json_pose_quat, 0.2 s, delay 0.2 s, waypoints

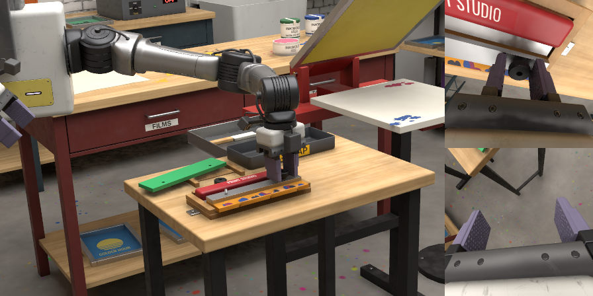R 492 57 198, 5 63 -77, 98 -19 -9, 94. L 525 592 52, 1 1 -100, -45 90 0, 35. Camera 1976 240 608, -94 15 -32, 17 98 -6
{"right": {"position": [0.492, 0.057, 0.198], "rotation": [0.245, -0.736, -0.587, -0.233], "gripper": 0.094}, "left": {"position": [0.525, 0.592, 0.052], "rotation": [0.003, -0.229, 0.973, 0.003], "gripper": 0.035}}

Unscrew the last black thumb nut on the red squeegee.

{"left": {"position": [0.525, 0.591, 0.053], "rotation": [0.003, -0.233, 0.973, 0.003], "gripper": 0.015}}
